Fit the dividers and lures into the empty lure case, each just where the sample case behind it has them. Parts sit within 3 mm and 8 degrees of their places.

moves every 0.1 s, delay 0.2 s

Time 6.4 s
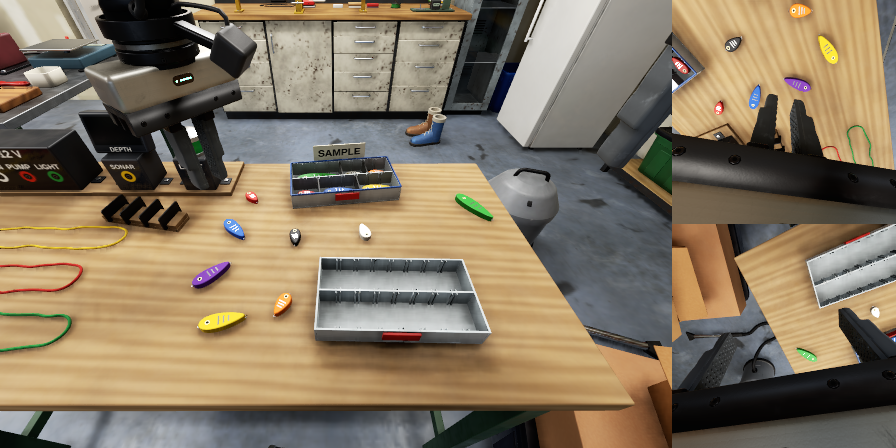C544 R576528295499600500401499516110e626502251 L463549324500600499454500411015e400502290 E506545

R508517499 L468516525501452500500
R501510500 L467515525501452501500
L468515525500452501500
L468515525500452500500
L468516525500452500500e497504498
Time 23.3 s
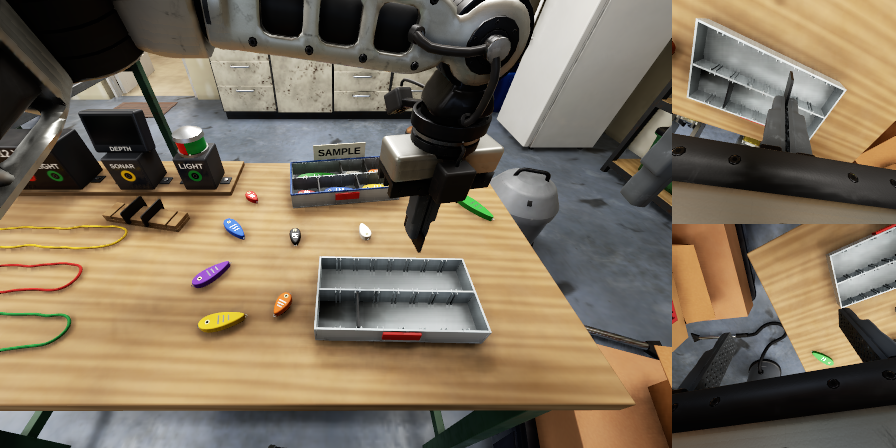C544 R582535295500600500402500518110e629507248 L536566315500600499600501508001e465503309 E506545

L506530499
L502521500500501500500
L500510500
hold
L499500501
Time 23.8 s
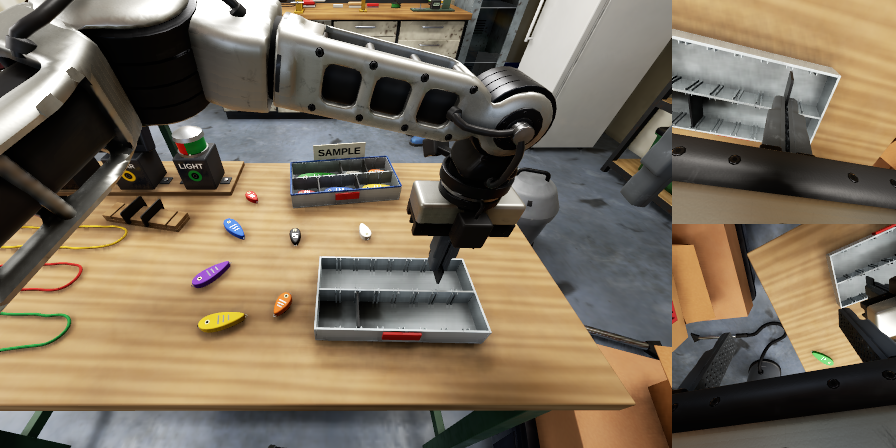C544 R582535295500600500402500518110e629507248 L541579313500600500600500498001e470510310 E506545

hold
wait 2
L500503499
L500506499
L499511499
L499515500
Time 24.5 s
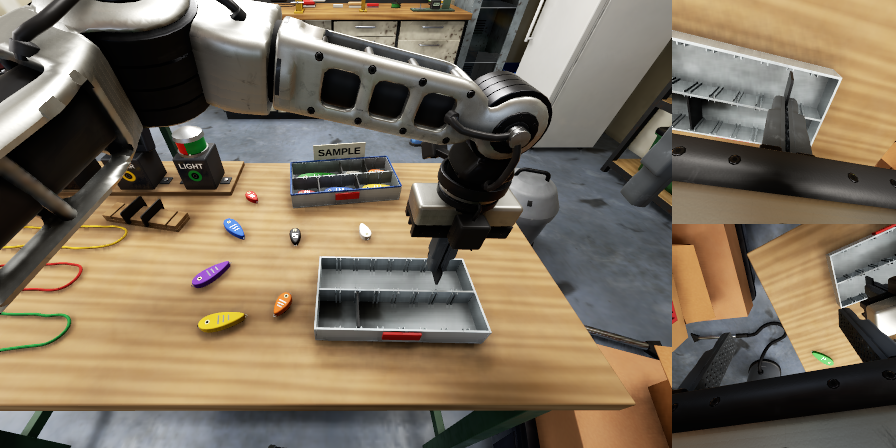C544 R582535295500600500402500518110e629507248 L541580313500600500600500498001e470511310 E506545

L500517500
L500516500
L500512500
L500508500
L500504500
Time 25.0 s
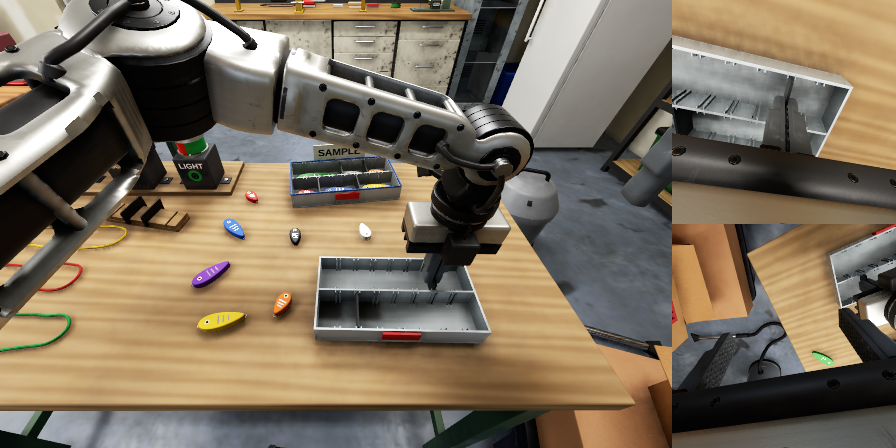C544 R582535295500600500402500518110e629507248 L541587313500600500600500498001e471515311 E506545

L500502500
hold
hold
L500500500500500500513
hold
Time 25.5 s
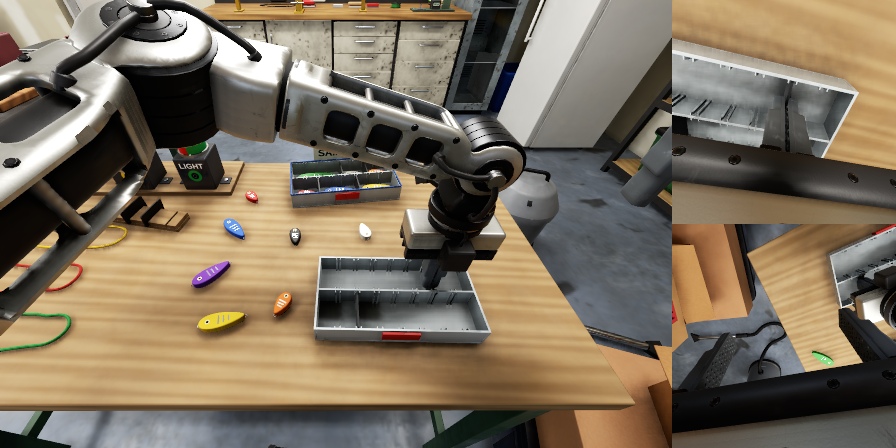C544 R582535295500600500402500518110e629507248 L541589313500600500600500498001e471515311 E506545

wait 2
L500499500
L500495500
L500489500
L500482500
L499477500500501500500
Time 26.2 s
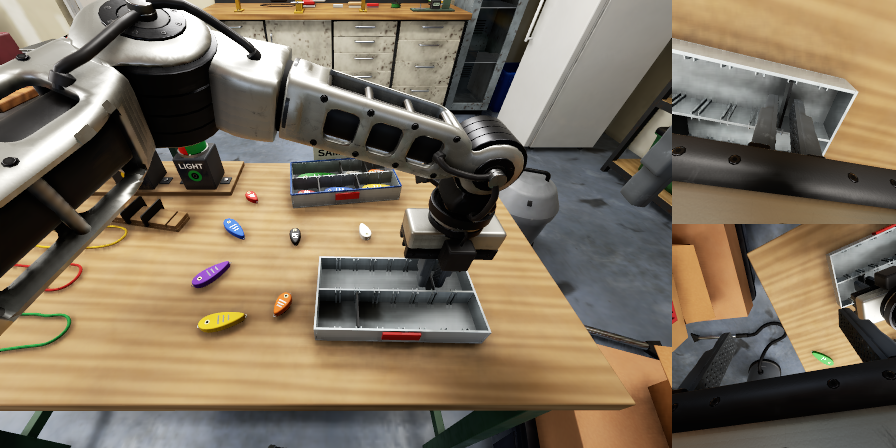C544 R582535295500600500402500518110e629507248 L541588313500600500600500498014e471514311 E506545

L493470502500506500500
L483468506500513500500
L467478511500524500500
L454491515500535500503
L447498517500540500500
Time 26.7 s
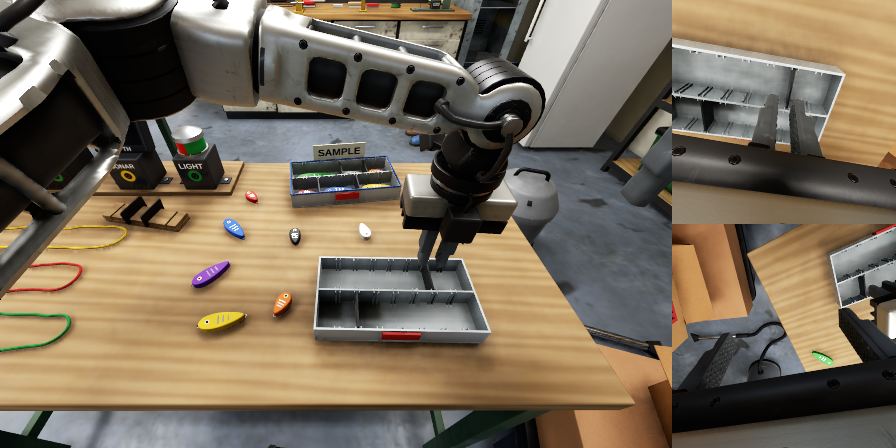C544 R582535295500600500402500518110e629507248 L536574315500600500599500484014e462508312 E506545

L446500516500541500500
L447500516500541500500
L447500517500541501500e450504493
L446500517500541501500
L447500517500542501500
